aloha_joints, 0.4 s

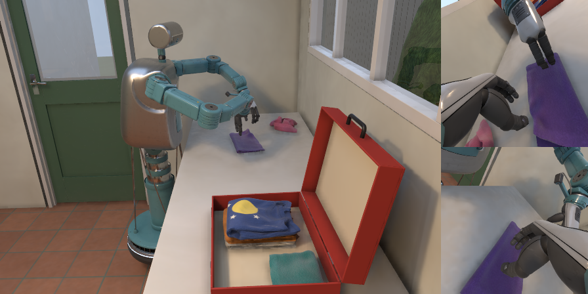R joints 77 41 -76 100 96 -63 -42, 462 -93 92, 1 0 -100, -7 100 0, 43, tips 15 18 124, 21 76 125, 4 77 125. L joints 100 31 -105 97 78 -39 17, 537 47 105, 0 0 -100, -58 82 0, 44, tips 15 -17 124, 21 -76 126, 4 -76 126. Torso joints 259. Base. Camera 309 -1892 749, 3 92 -38, 100 -5 -5
[1.744, 0.550, -1.828, 1.695, 1.356, -0.689, 0.299, 0.46, 0.015, -0.017, 0.124, 0.021, -0.076, 0.126, 0.004, -0.076, 0.126, 1.339, 0.707, -1.323, 1.750, 1.684, -1.098, -0.740, 0.45, 0.015, 0.018, 0.124, 0.021, 0.076, 0.125, 0.004, 0.077, 0.125, 0.259, 0.000, 0.000, 0.000]

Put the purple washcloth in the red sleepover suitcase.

[1.686, 0.473, -1.780, 1.526, 1.664, -0.699, -0.213, 0.46, 0.015, -0.017, 0.124, 0.021, -0.077, 0.126, 0.004, -0.076, 0.126, 1.314, 0.624, -1.354, 1.731, 1.606, -1.051, -0.669, 0.45, 0.015, 0.018, 0.124, 0.021, 0.076, 0.125, 0.004, 0.077, 0.125, 0.259, 0.000, 0.000, 0.000]
